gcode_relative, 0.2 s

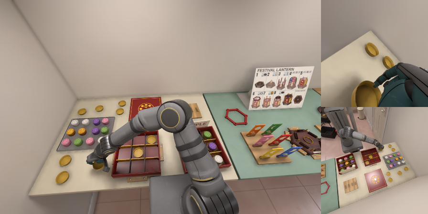R 272 446 57, 1 0 -100, 9 100 0, 35, tips 13 7 104, 12 71 105, 5 37 56. Base. Head -5 48. Camera 18 154 733, 67 -6 -74, -8 -100 0

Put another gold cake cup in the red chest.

G91 G1 X-3.2 Y-19.1 Z12.9 A0.2 B0.2 C8.0 S20.2
M100 (thumb) -0.2 -4.0 0.1
M100 (index) -0.4 3.4 0.0
